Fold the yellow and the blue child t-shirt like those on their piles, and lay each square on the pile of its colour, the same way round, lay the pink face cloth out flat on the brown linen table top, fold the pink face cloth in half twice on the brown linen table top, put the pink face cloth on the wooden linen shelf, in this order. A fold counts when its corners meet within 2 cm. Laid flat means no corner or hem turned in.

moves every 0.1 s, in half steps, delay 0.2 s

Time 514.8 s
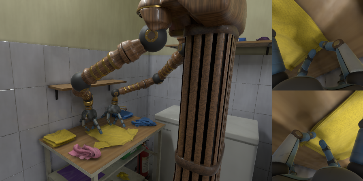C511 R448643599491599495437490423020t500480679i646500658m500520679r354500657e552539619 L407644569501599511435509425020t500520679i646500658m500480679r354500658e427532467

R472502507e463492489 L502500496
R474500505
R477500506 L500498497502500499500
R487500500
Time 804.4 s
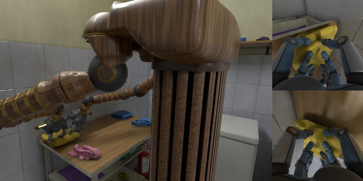C511 R380631537447583517513528405046t500469679i534504680m502535681r469500679e511560571 L360632514467583545406469488046t500531679i540495683m503466680r469500679e375555379

R493488508m499497498 L497486502i492505497
R492488509m499498499 L494486502i492505497
R490490510 L493488501
R490492510 L494490502i497501499
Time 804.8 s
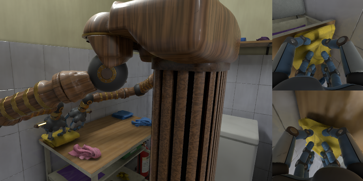C511 R379628539447583517513528405043t500469679i531500679m500532679r469500679e510558571 L359629514467583545406469488043t500531679i535498681m500468679r469500679e374553379

R492492509 L494490502
R495494507 L496492501
L497496500
hold
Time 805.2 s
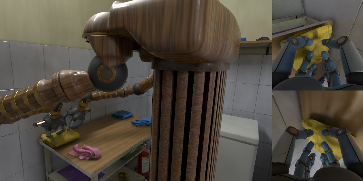C511 R377626541447583517513528405043t500469679i531500679m500531679r469500679e509557571 L358627514467583545406469488043t500531679i531500679m500469679r469500679e374552380

hold
hold
R490500513501498502500 L486500501501500502500
R478500527504496502500 L467500503
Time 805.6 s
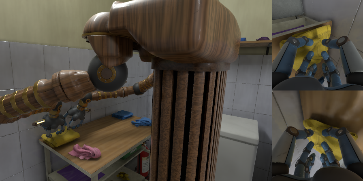C511 R377626541447583517513528405043t500469679i531500679m500531679r469500679e509557571 L357627515467583545406469488043t500531679i531500679m500469679r469500679e374552380

R475498535504494502500 L455498505501502504500
R471498538504494502500e482484499 L452498507502502506500
R470500539505496503500e480484498 L451500506502502506500
R471500538508494504500e481490495 L452500507501504504500
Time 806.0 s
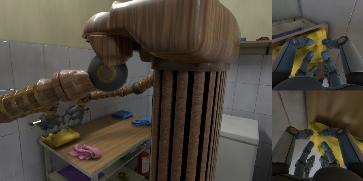C511 R370627548445582517516531406043t500469679i531500679m500531679r469500679e507554571 L348627516466582546406467489043t500531679i531500679m500469679r469500679e373551380

R473500534508494504500 L455500508502504506500
R475500530505494503500 L462500507502502506500
R480500523505494503500 L471502508502502506500
R484504518505494503500 L477502510504502505500
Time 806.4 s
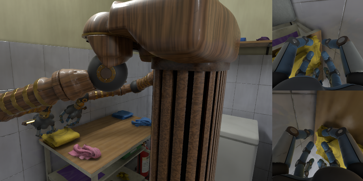C511 R364627556443580519520536409043t500469679i531500679m500531679r469500679e503552571 L337628518464580548407464491043t500531679i531500679m500469679r469500679e373549382

R487516510 L486512508
R491526507 L489522506
R494532505501500502500 L494530505
R497530502 L494530502
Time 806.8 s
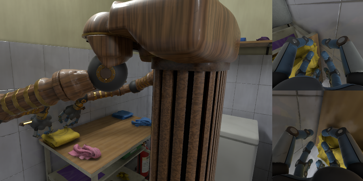C511 R360631559441579519522538410043t500469679i531500679m500531679r469500679e501553569 L333631520463579550408462491043t500531679i531500679m500469679r469500679e373551384

R500518500 L500518500
hold
L502500499
Rm502501501
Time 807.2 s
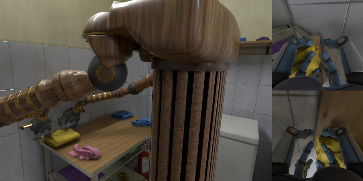C511 R359635560441578519522538410041t500469679i531500679m499530678r469500679e501555568 L332635520463578550408462491041t500531679i531500679m499470679r469500679e374553385

Lm502499501
hold
R500498500500502500500 L503498500m503498501
R500498500498504501500m503502501 L504500505
R502498499496506501500 L505500506
R500496497496508501500 L507500505498500501500m502497501
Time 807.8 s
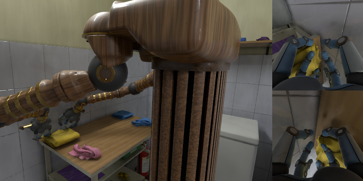C511 R359635560441578519521538410041t500469679i531500679m499530679r469500679e501556568 L332635521463578550408462491041t500531679i531500679m499470679r469500679e374553386

R500496497496508501500 L506500508
R499496496494508502500 L507500509m501495502
R499494496493510501500m500502500 L510500510m500494502
R500492497493510501500 L510500510
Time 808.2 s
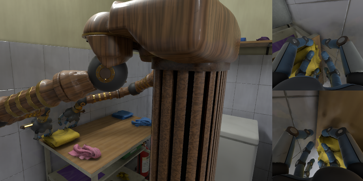C511 R359634560442579519515534407042t500469679i531500679m502530679r469500679e501557567 L333635522463579549408462491039t500531679i531500679m502472678r469500679e374553387

R500492497494510502500m499500500 L510500510m499493503
R502494496494510502500 L510500510m499492503
R501496494494508502500m499499500 L510500510
R500496497494508502500 L509502508500500503500m499491503
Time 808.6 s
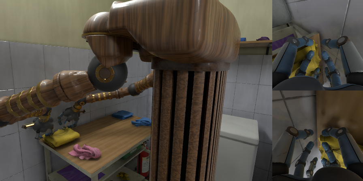C511 R359633559442579520508529405043t500469679i531500679m501532679r469500679e500558566 L334635524463579549408462491039t500531679i531500679m501472678r469500679e375554389

R500494497494508502500 L508502507
R500494497496506501500 L508502507m499491504
R502496499497504500500
Lm499490504
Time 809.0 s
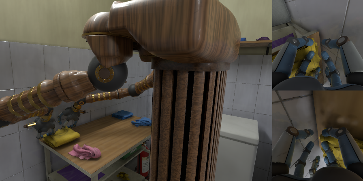C511 R358633558443579519502525403043t500469679i531500679m501531679r469500679e500559566 L336635526462578549408461492040t500531679i531500679m500471678r469500679e375554391

hold
Lm500490504
Lm500489504
R500498497 L503498500500500500500
R499498496 L503492500m501489505e496490508
R498496494e488492497 L503488500
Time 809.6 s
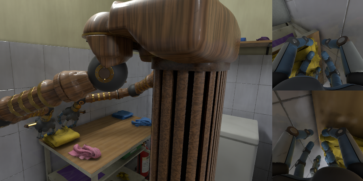C511 R358632558443580520500524403043t500469679i531500679m501531679r469500679e500559565 L336635526462578549408461492041t500531679i531500679m499471678r469500679e375554391

R497494492497500500500 L502486499
R497494490 L502484496502500499500m501495501
R497498490499500498500 L502482496m501498500
R496496488 L499482496m500504498
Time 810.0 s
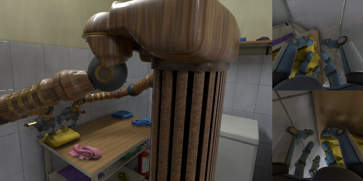C511 R357632557443580519500523403043t500469679i531500679m500531679r469500679e499558565 L336633526462578549408461492049t500531679i531500679m500462682r469500679e374551390

R496496488499500498500 L498484494499500498500m500507497
R496498488 L499484493498502497500m500507497
R494498489 L502484493498502494500m500505498
R496498488499500498500 L503484490498502494500
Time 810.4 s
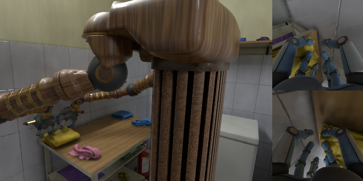C511 R356632555444581518501522402043t500469679i531500679m500531679r469500679e496558564 L335629525463579549408462492046t500531679i531500679m500466680r469500679e373549389

R496498488 L504486486496502495500
R494498489i501500500 L506486485496502495500
R496500488 L508488484
R496502488 L508490481498500497500
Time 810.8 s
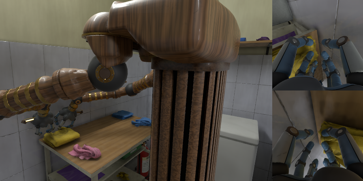C511 R354632553445582518501522402042t500469679i530500679m500531679r469500679e494558563 L336627523467581548406466494043t500531679i531500679m500469679r469500679e372546387

R497502490 L508490481496500495500
R495502491 L509490483498502494500
R497502492 L509494483498502494500
R498502491 L506496482
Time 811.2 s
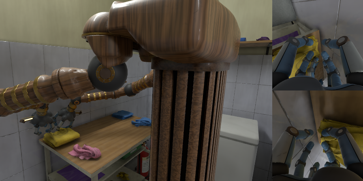C511 R353632550445582518501522402042t500469679i531500679m501531679r469500679e492558562 L337625519470583546405468495043t500531679i531500679m500469679r469500679e371544384

R499502493 L506496485499502498500
R499502496 L507496489
R500500497i501501500 L505498496499500498500
hold
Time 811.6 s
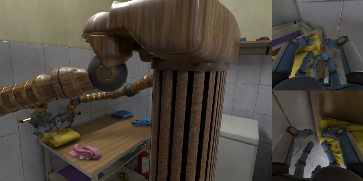C511 R352633549445582518501522402042t500469679i530499679m500531679r469500679e491558561 L339624515472584546405471497043t500531679i531500679m500469679r469500679e371544381

Ri501502501 L502498499
Ri501502501
R506488498501500504500 L508496497
R509470495502498506500 L512494493
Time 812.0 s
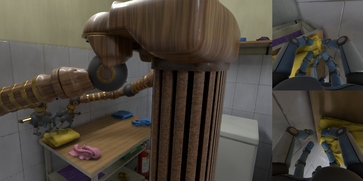C511 R352633549445582518501522402042t500469679i530499678m500531679r469500679e491558561 L339624515473585546404471497043t500531679i531500679m500469679r469500679e371544381

R517464492502496503500 L518492488500498500500
R524466491504496499500 L524490486502494499500
R535472490503494495500i500499500 L528490488500490497500
R547474491501492492500e521476524 L531492491500490497500
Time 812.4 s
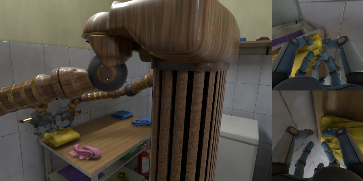C511 R354628548443580518502524403042t500469679i531501679m500531679r469500679e495557564 L341623513472585545404471495043t500531679i531500679m500469679r469500679e371544378

R559478497501492492500 L532494495500490497500
R570482498501492492500 L532494495500490497500
R570488498501492492500 L532494498500492497500e500502510
R564494500499494493500 L526494500500492497500
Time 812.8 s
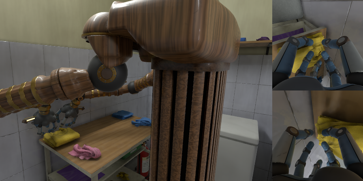C511 R365623546446582517509525404042t500469679i531500679m500531679r469500679e503553570 L348622511471585544404474487043t500531679i531500679m500469679r469500679e372546377

R546498500498496494500 L518496501
R520500499499498496500
R504498499
hold
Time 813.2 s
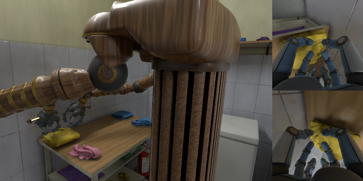C511 R377622546449585514514525404042t500469679i531500679m500531679r469500679e510553574 L352621511470585543405475483043t500531679i531500679m500469679r469500679e372546378

hold
hold
hold
L503498500
L503498500
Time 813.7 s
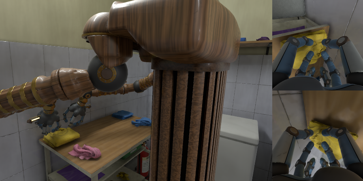C511 R377621546449585514514524404042t500469679i531500679m500531679r469500679e510552574 L352621511470585543405475483043t500531679i531500679m500469679r469500679e372546378

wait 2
R500500500502496499500 L501500504498502501500
R497502500503494498500 L500502510498504501500
R494504499503494498500 L501506514497506502500
R493506501503492498500 L501510514497508502500
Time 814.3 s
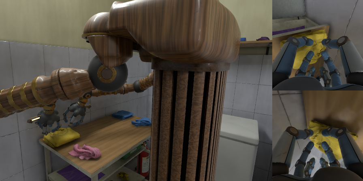C511 R377622546450585514516525405042t500469679i531500679m500531679r469500679e509551574 L352621512470585542405475484043t500531679i531500679m500469679r469500679e371546379

R493510501505490496500 L501514514495510504500
R493514498505490496500 L500516513495510504500
R493516498505490496500 L502518512494510502500
R493516498505490496500 L500520510496508501500
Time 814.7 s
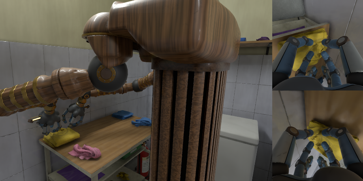C511 R375624546451586513523527407042t500469679i531500679m500531679r469500679e506550573 L352624516471586542404472492043t500531679i531500679m500469679r469500679e371545384

R496520498 L502522509498506501500
R498524497 L502524506
R498522497 L502522503
R498518497 L501518502
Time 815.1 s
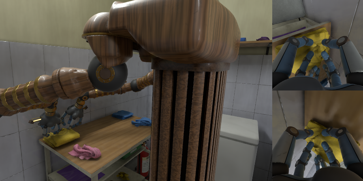C511 R373629546452587513528529409042t500469679i531500679m500531679r469500679e504551571 L351630518473587541404471498043t500531679i531500679m500469679r469500679e372546387

R500510497
R502502499 L502500499
hold
hold
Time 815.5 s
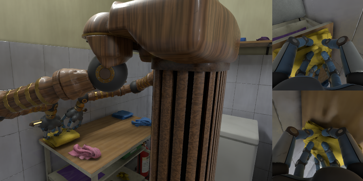C511 R372632545452587513528529409042t500469679i531500679m500531679r469500679e503553570 L351633518473587541404471497043t500531679i531500679m500469679r469500679e373548387

R502500499t500503500i496500500m500496500r503500500 L504500499t500497500i496500500m500504500r503500500
R503500498t500505500i494500500m500494500r505500500 Lt500495500i494500500m500505500r505500500
R503500498t500505500e493496498 L504500499t500495500m500505500
R503500498t500505500i494500500m500494500r505500500 L504500499t500495500i494500500m500506500r505500500
R502502496t500505500i494500500m500494500r505500500 L504502499t500495500i494500500m500505500r505500500
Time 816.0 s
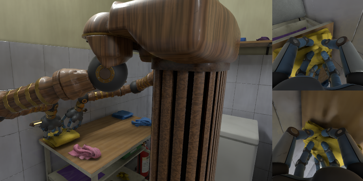C511 R372633545452587513528529409035t500473679i527500679m500527679r472500679e503553570 L352633518473587541404471497036t500527679i528500679m500472679r472500679e373548387

R503502495t500505500i494500500m500494500r505500500 L504502499t500495500i494500500m500506500r505500500
R505500496t500505500i494500499m500494499r505500500 L503500498t500495500i494500500m500506500r505500500
R503502498t500505500i494500499m500494499r506500500 L505500496t500495500i494500500m500506500r505500500
R503502498t500505500i494500500m500494500r506500500 L506502498t500495500i493500499m500506499r505500500
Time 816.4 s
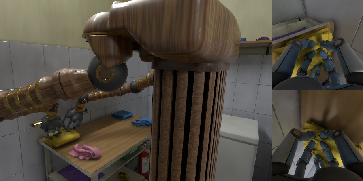C511 R373633545452587513528529409023t500478679i521500680m500521680r478500679e503553570 L352634518473587541404471497024t500521679i521500680m500478679r478500679e373549388

R503500498t500505500i495500500m500495500r506500500 Lt500495500i493500499m500507499r506500500
R503500498t500505500i494500500m500494500r506500500 L504500499t500495500i493500499m500506500r506500500
R503502495t500505500i493501499m500493499r506500499 L503500498t500495500i493500500m500506500r506500500
Rt500505500i493501499m501493499r506500499 L503502498t500495500i493500499m501507499r506500499
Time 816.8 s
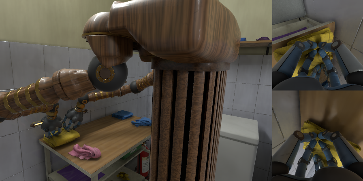C511 R373634544452587513528529409012t500485679i516499680m500516680r484500679e503553570 L353634518473587541404471497011t500515679i515500680m499484679r483500679e373549387

R503500498t500506499i492502498m501492498r507500499 L504502499t500495500i491499499m501508499r506500500
Rt500506499i491502500m501490499 Lt500494499i489499499m502509499r507500499
Rt500507499i490502500m502492499r509499500 Lt500493499i493499498m502511499r508500500
Rt500508499i488502498m502495497r510499500 L502498499t500491499i495499495m502512497r510500499
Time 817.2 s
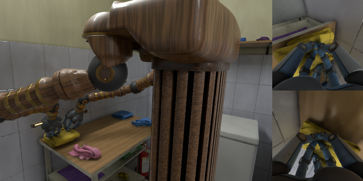C511 R373634544452587513528529409006t500488680i513498681m498514681r487501681e504554570 L353635518473587541404471497005t500511680i513501682m498487682r487500681e373550387

Rt500510499r511499498 Lt500490499i494498495m502511497r511500498
Rt500509496i487501494m502486495r512500495 Lt500491495i484498495m502515494r514500495
Rt500512492i481501491m502479493r517500492 Lt500488492i478498493m502520491r519500491
Rt500514490i476500488m502474490r522499489 Lt500486490i475498489m502525487r523501488
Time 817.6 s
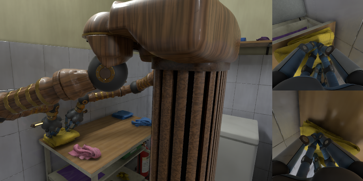C511 R373634544452587513528529409005t500490683i512500684m498515683r489500684e504554570 L353635518473587541404471497002t500509683i514501682m499488685r488500684e373549387

Li475498488m502524488
Lr522500489
hold
hold
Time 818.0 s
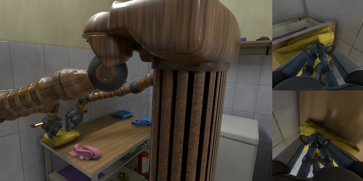C511 R373634544452587513528529409002t500489682i511497684m498510684r490498684e504554570 L353635518473587541404471497002t500510682i512502684m498489684r490500684e373549387

Lt500485492
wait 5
R500496500 L502494499
R500492500 L500490500
R500488500 L498490501
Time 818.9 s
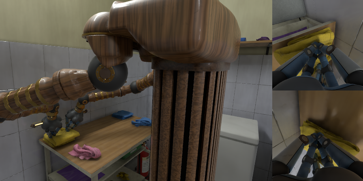C511 R373634544452587513528529409002t500488682i511497684m498510684r490498684e503553570 L353634518473587541404471497002t500510682i512502684m498489684r490500684e373549387

R500488500 L501488502
R500488500 L500488500
R500488500 L500488500
R500488500 L500488500
